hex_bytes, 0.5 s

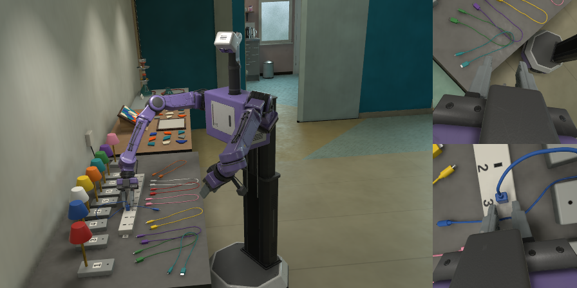R -454 890 1569, 5 81 -58, -100 0 -8, 24. L -56 640 1204, -41 77 49, 72 -5 69, 40. Base. Camera 1757, -2 36 93, 100 4 0

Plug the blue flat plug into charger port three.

8C48067D9800800800BF5800800800800800800927800800800
